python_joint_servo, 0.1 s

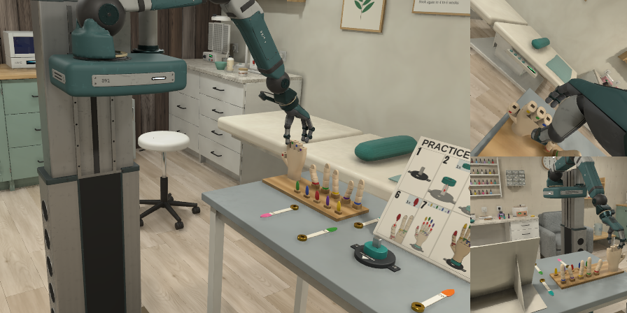R joints -90 70 77 -3 0, 45 673 154, 0 0 -100, 0 100 0, 60, tips 15 9 124, 21 84 126, 4 84 126. Torso joints 870. Base. Camera 1210 -385 587, -78 54 -31, 56 83 5
arm.servo_j([-1.571, 1.215, 1.337, -0.054, 0.004])
arm.gripper.move(0.060)
arm.move_thumb(0.015, 0.009, 0.124)
arm.move_index(0.021, 0.084, 0.126)
arm.move_middle(0.004, 0.084, 0.126)
torso.move(0.870)
base.move(0.000, 0.000, 0.000)

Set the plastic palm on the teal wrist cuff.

arm.servo_j([-1.569, 1.276, 1.292, -0.075, 0.003])
